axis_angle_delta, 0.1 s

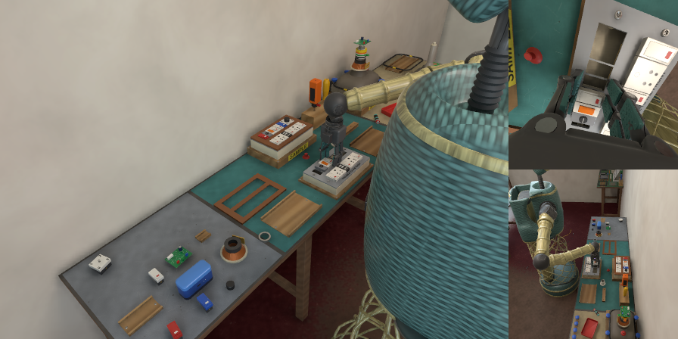R 429 -534 62, 1 0 -100, -96 28 -1, 45. Camera 124 647 933, 38 -70 -61, -89 -44 -6

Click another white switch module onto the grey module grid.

position: 0.0 0.0 0.2; rotation: -0.78 0.60 -0.18 0.8; gripper: 3.5
